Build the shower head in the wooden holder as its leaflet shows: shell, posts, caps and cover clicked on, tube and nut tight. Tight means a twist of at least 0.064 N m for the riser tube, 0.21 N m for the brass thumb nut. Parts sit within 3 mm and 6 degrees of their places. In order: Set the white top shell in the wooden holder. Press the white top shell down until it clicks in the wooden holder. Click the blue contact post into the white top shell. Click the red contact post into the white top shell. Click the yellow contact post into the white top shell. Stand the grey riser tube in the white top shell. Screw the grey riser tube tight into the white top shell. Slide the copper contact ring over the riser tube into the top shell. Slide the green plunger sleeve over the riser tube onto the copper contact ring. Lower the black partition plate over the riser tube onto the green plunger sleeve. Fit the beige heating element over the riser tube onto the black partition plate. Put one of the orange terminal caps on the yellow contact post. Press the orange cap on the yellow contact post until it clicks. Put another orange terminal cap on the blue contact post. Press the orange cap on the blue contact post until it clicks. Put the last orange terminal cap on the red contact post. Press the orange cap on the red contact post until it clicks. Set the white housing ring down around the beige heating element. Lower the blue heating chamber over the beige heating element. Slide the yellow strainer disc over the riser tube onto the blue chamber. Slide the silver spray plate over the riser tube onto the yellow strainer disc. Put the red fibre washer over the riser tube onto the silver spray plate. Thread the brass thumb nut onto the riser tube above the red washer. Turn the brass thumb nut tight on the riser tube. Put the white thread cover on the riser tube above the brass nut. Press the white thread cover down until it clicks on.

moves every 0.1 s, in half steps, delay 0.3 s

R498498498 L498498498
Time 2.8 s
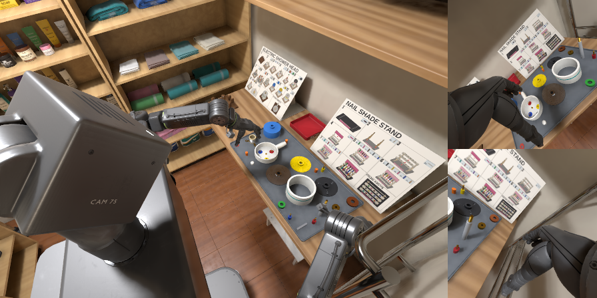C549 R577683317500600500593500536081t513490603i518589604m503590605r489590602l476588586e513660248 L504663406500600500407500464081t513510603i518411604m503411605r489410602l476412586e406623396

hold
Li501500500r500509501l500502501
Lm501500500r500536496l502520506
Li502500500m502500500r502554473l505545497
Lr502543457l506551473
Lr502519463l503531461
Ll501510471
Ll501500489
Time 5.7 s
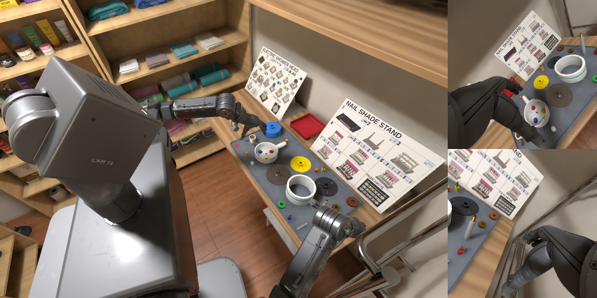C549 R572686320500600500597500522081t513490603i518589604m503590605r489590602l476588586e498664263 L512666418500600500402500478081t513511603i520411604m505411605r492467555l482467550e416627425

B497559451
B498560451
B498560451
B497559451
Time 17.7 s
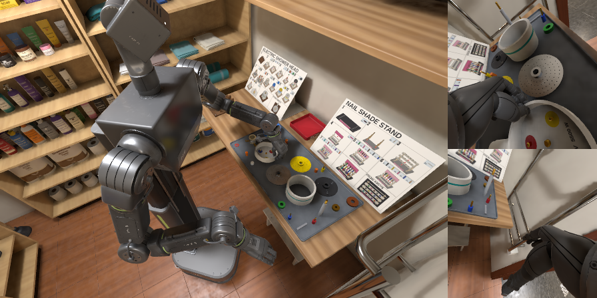C549 R504696310500600500596500473081t513490603i518589604m503590605r489590602l476588586e409671311 L539720427485598514429480567000t513465604i520456605m505455605r492466549l482467544e467660475

L496440615500498498500e473436565
L492450624
L486458627500500498500r499499499l500499499
L481464629
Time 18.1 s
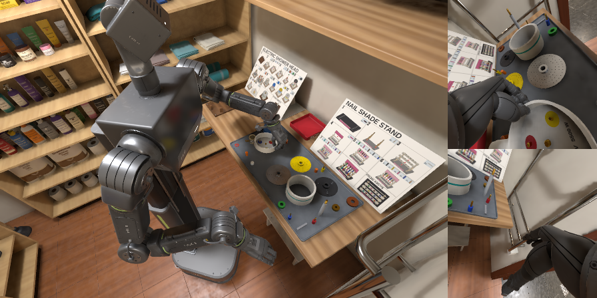C549 R504696310500600500596500473081t513490603i518589604m503590605r489590602l476588586e409671311 L539710437485598513429480567000t513465604i520456605m505455605r492466548l482466544e466653484

L475468630500498498500
L469472629
L461476629
L453480626502498498500
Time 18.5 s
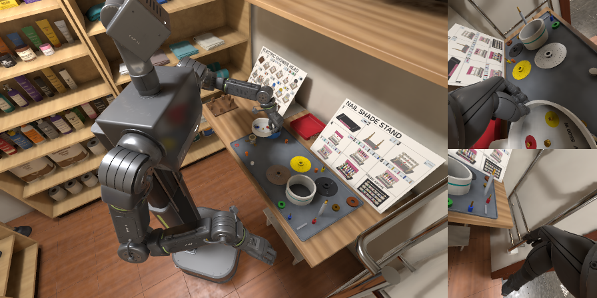C549 R504696310500600500596500473081t513490603i518589604m503590605r489590602l476588586e409671311 L537702458487598512428482567000t513465604i520456605m505455605r491465547l482465543e459642493

L445482625
L440486622500498498500
L432488621
L425492616
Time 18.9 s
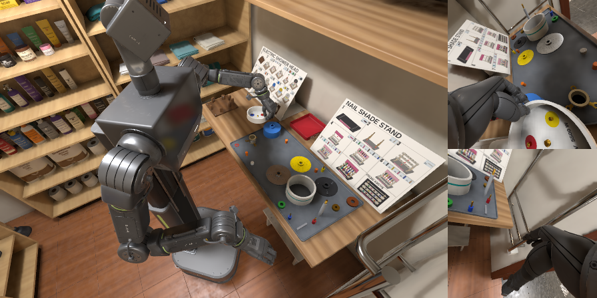C549 R504696310500600500596500473081t513490603i518589604m503590605r489590602l476588586e409671311 L531698483488599512427483566000t513465604i520456605m505455605r491465547l482465543e447635497

L417496612502498500500
L412498607502498498500
L407502602
L401506598500498500500
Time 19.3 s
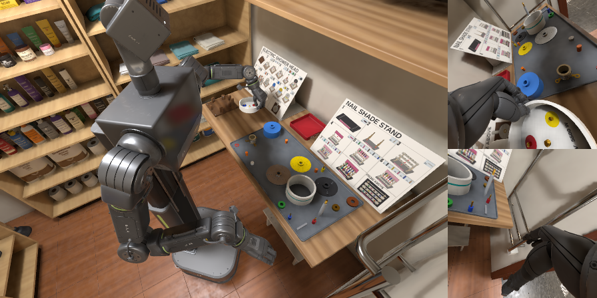C549 R504696310500600500596500473081t513490603i518589604m503590605r489590602l476588586e409671311 L522696500489599511427485566000t513465604i520456604m505455605r491465547l482465543e441634496

L396510591500498500500t507464476m498521485r500499500
L393512586
L388518581500498500500
L387526575
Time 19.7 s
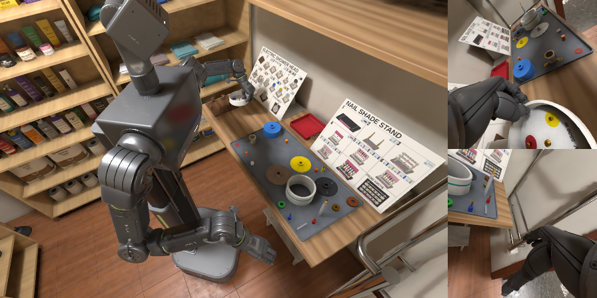C549 R504696310500600500596500473081t513490603i518589604m503590605r489590602l476588586e409671311 L505697520491599510426486565000t513465604i520456605m505455605r491465547l482465543e433633494

L397534562500498500500
L413542549
L440544531
L463538514
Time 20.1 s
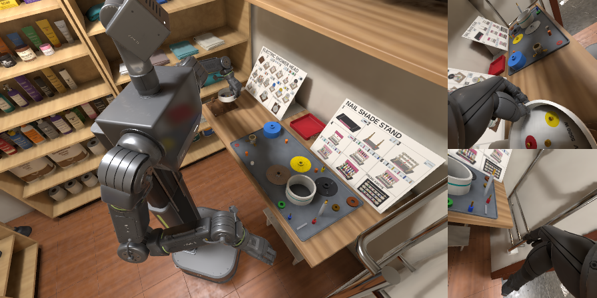C549 R504696310500600500596500473081t513490603i518589604m503590605r489590602l476588586e409671311 L490699533492599510425488565000t513465604i520456605m505455605r491464547l482465543e430633493

L483526505
L492514499
hold
L498500498502500500500
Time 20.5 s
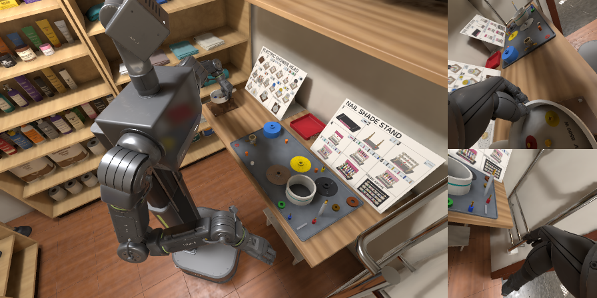C549 R504696310500600500596500473081t513490603i518589604m503590605r489590602l476588586e409671311 L478706540493599509425488565000t513465604i520456605m505455605r491464547l482465543e432635493

hold
L500498498502500500500
hold
hold
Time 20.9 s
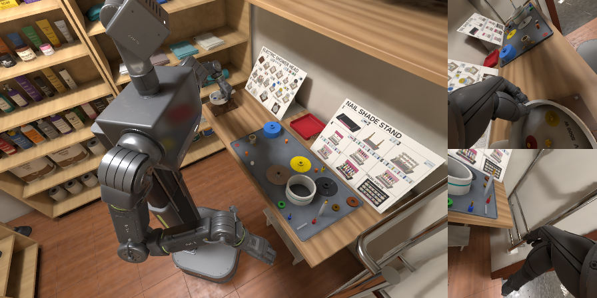C549 R504696310500600500596500473081t513490603i518589604m503590605r489590602l476588586e409671311 L477708540492599510425488564000t513465604i520456605m505455605r491464547l482465543e432636493

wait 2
L498500498506504501500
L497502495512510500500
L497508495512510500500
L497514495510508500500
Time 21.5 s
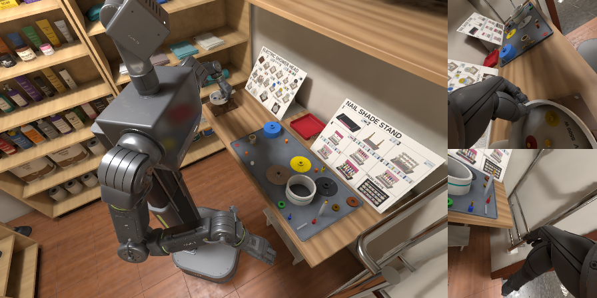C549 R504696310500600500596500473081t513490603i518589604m503590605r489590602l476588586e409671311 L477708540492599510425487564000t513465604i520456605m505455605r491464547l482465543e432636492

L499520496m498521484
L500526498
L500532498
L500536498
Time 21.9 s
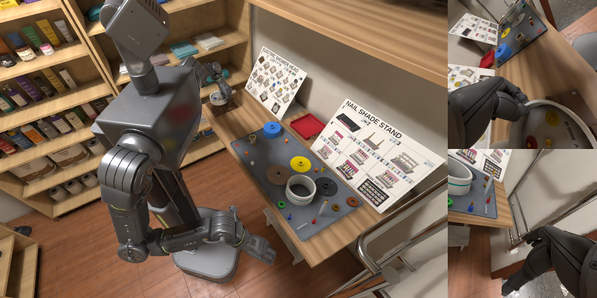C549 R504696310500600500596500473081t513490603i518589604m503590605r489590602l476588586e409671311 L477710540493598517428483567000t513465604i520456605m505455605r491464547l482465543e430636491

L498534498
L498528498
hold
L500506498
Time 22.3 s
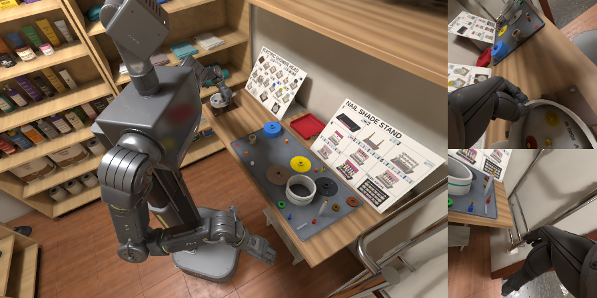C549 R504696310500600500596500473081t513490603i518589604m503590605r489590602l476588586e409671311 L477717540493598517428483568000t513465604i520456604m505455605r491464547l482465543e434639491

hold
hold
hold
hold
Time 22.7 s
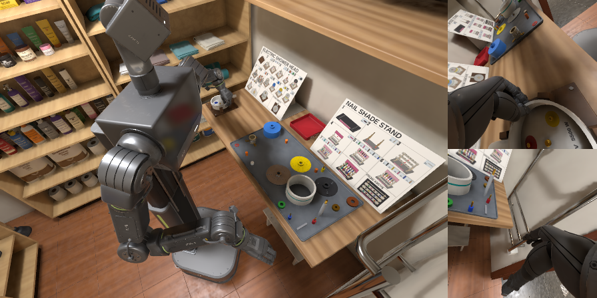C549 R504696310500600500596500473081t513490603i518589604m503590605r489590602l476588586e409671311 L477719540493598517428483568000t513465604i520456604m505455605r491464547l482465543e436641491

hold
Lt503480491i498509496m499512493
Lt499500500i500501500m500501500
Lt500501500i500499500m500499500
L498498498t500501500i499498500m500498500
Lt500501499i500498499m500498499
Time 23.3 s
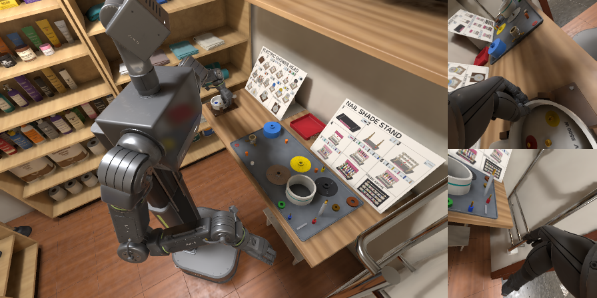C549 R504696310500600500596500473081t513490603i518589604m503590605r489590602l476588586e409671311 L477719540493598517428483568000t513467604i521456605m506455605r491464547l482465543e436641491

Lt500502500i500497500m500497500
Lt500509499i500491500m499492500r500500501l500501503
Lt500508500m500492500r500502505
Lr500501504l500501505
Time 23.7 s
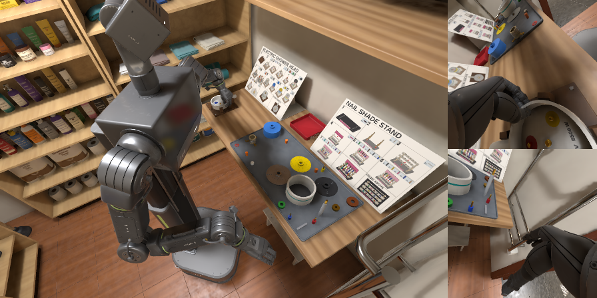C549 R504696310500600500596500473081t513490603i518589604m503590605r489590602l476588586e409671311 L477719540493598517428483568003t513469604i520454604m506453605r491464547l482465543e436641491

hold
L500488498r500501503
L500470498l500500501e483480507
L498450502498494500500r500501503l501500501
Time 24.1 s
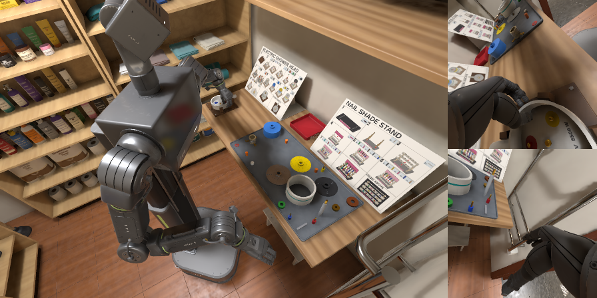C549 R504696310500600500596500473081t513490603i518589604m503590605r489590602l476588586e409671311 L477719540493598517428483568019t513476604i520445605m505445605r491465551l481466547e436641491

L493432505496484497500
L488434510494474497500
L484448514492464497500l500500501
L481468517493458495500
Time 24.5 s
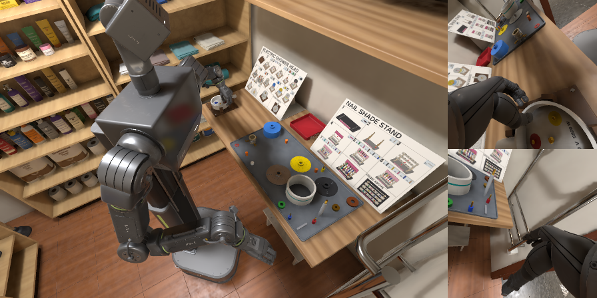C549 R504696310500600500596500473081t513490603i518589604m503590605r489590602l476588586e409670311 L477712540493598516426484565020t513477604i520445605m505444605r491467555l482466549e431637492

L481484519493454495500l500501501
L479496519493454493500
L479504517493454493500
L481512517493454493500
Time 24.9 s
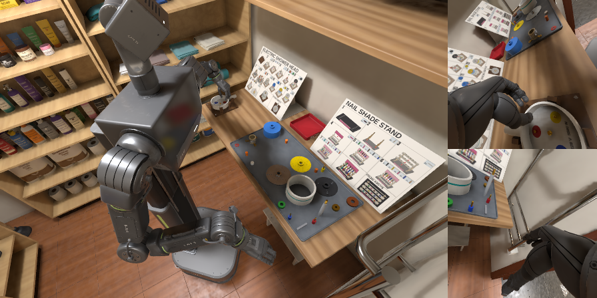C549 R504696310500600500596500473081t513490603i518589604m503590605r489590602l476588586e409670311 L474705543492599511413488548020t513477604i520445605m505444605r491466555l482467550e427635491

L479518515493454493500
L479524517495454491500
L479530517495456491500
L481540515497456491500
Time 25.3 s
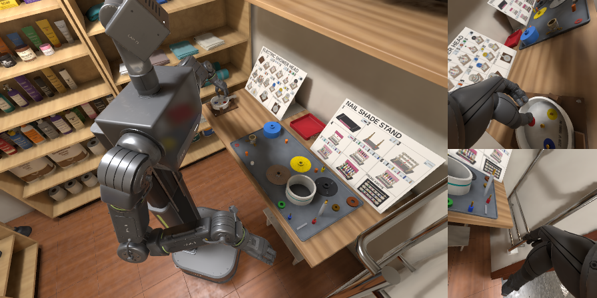C549 R504696310500600500596500473081t513490603i518589604m503590605r489590602l476588586e409670311 L471707546494600504403493523020t513477604i520445605m506444605r491467555l482467550e425637488

L483552516497460493500
L486556512499468494500
L491552507501480496500
L496542501500490498500
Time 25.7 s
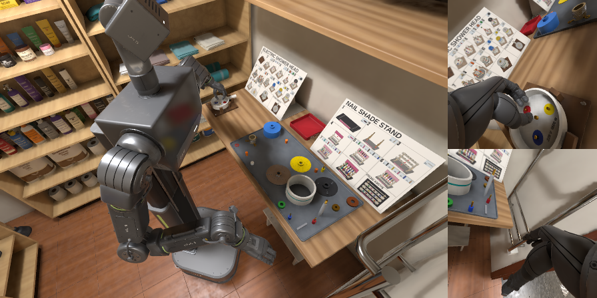C549 R504696310500600500596500473081t513490603i518589604m503590605r489590602l476588586e409670311 L468713549498600501400498501020t513477604i520445605m506444605r491467555l482467550e426640486

L498532500
L500526498
L500522498
L499522496i499499500
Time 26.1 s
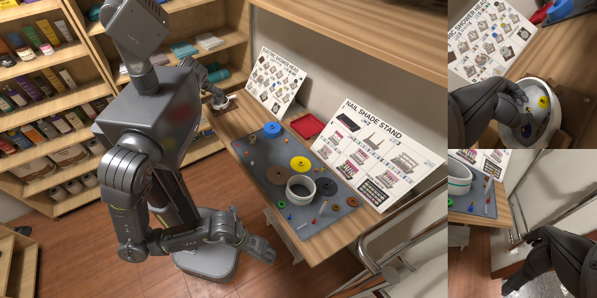C549 R504696310500600500596500473081t513490603i518589604m503590605r489590602l476588586e409670311 L466721550501600500401501489020t513477604i520445605m506444605r491467555l482467550e431644486

L500522498t501494499i499501500m500503499l501500499
Lt502488497i499504499m500506498r500500498l501500498
Lt503482495i499508498m499509497
Lr500500497l501500498
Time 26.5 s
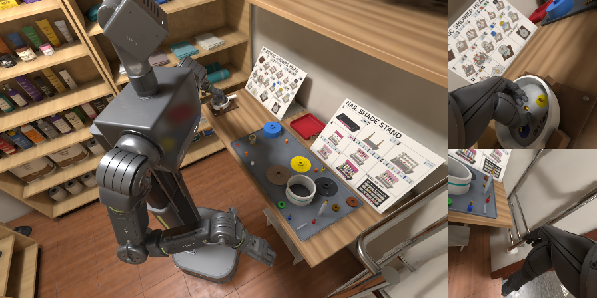C549 R503696309500600500596500473081t513490603i518589604m503590605r489590602l476588586e408670311 L466722550500600500401501489019t512476604i520445605m505445605r491467555l482467550e434645487

Lt502484495m500503499l501500498
L498514500t501492497m500500501l500500499
L498498500t500496499i500503500m500497501
L500474498t500504501i500499501m500493502r500500502l500500501
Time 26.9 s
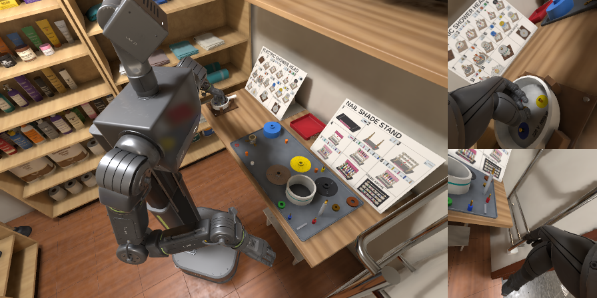C549 R503696310500600500596500473081t513490603i518589604m503590605r489590602l476588586e408670311 L467723550501600500401501489006t513468602i519447604m505453602r492467553l483467548e435645487

L514440488502504502500t500510502i500496501m501491502r500499503l500500503
L535410469502508502500t499511502m501492502e416466482
L569412434502516500500m500496501r500500502
L598430404502522498500t500502501i501500501m500500501r500500501e448490473
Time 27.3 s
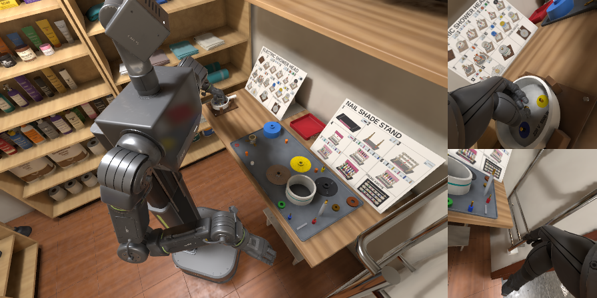C549 R504696311500600500596500473081t513490603i518589604m503590605r489590602l476588586e409671311 L467721550501600500401501489010t513470602i519447604m505448604r492467553l482467548e432645486

L618452385502528498500e474508475
L625466378502532498500i500501500m500501500
L626474372502532498500t500499500
L623478368502534498500
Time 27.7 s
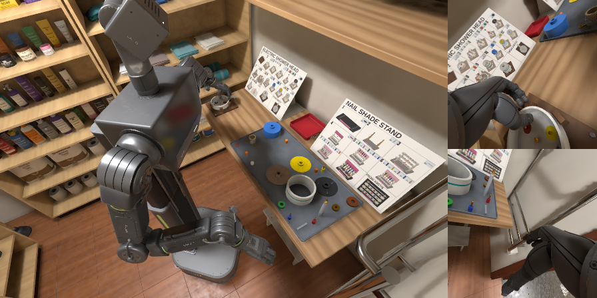C549 R503696310500600500596500473081t513490603i518589604m503590605r489590602l476588586e409671311 L481707538500600502400500500023t513479604i520444606m505443605r492466555l482467550e419641481

L618480361502534498500
L612482356502534498500
L607486353503534496500
L601486350503536496500
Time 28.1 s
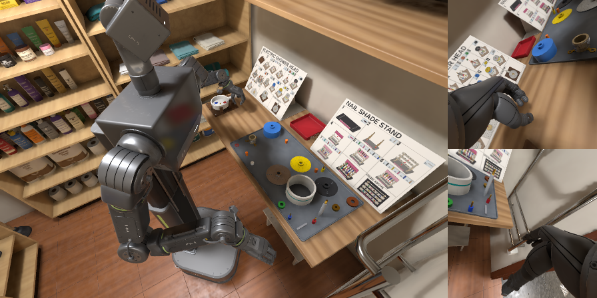C549 R504696310500600500596500473081t513490603i518589604m503590605r489590602l476588586e409671311 L502703517500600504402499518021t513478605i520444605m505444605r492466555l482467550e420643481

L596490345503536496500
L590490342503536496500
L583492339503536496500
L575492336502536498500
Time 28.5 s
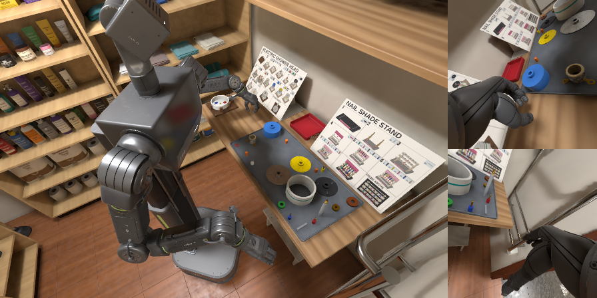C549 R504696310500600500596500473081t513490603i518589604m503590605r489590602l476588586e409671311 L517702495502600506406500535021t513478605i520444605m505444605r492466555l482467550e424645482

L567494333502536498500
L562496332503536496500e584542481
L554496328503536496500e586546471
L546498325503536496500e590548460
